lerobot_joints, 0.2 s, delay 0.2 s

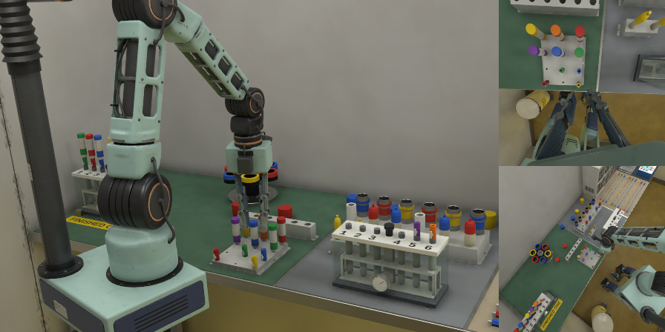R joints -23 11 -13 129 3 41 -26, 375 63 1008, 0 -1 -100, 56 -83 1, 30. Torso joints 407. Base. Camera -589 -1055 1640, 62 72 -32, 74 -67 -7
{"j1.pos": -22.9, "j2.pos": 10.5, "j3.pos": -13.1, "j4.pos": 129.0, "j5.pos": 2.8, "j6.pos": 41.1, "j7.pos": -26.2, "grip.pos": 22, "t1.pos": 407.4, "forward.pos": 0.0, "left.pos": 0.0, "turn_left.pos": 0.0}

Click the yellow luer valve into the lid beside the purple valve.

{"j1.pos": -23.9, "j2.pos": 18.6, "j3.pos": -13.0, "j4.pos": 132.0, "j5.pos": 8.0, "j6.pos": 30.3, "j7.pos": -29.6, "grip.pos": 22, "t1.pos": 408.0, "forward.pos": 0.1, "left.pos": 0.1, "turn_left.pos": 0.0}
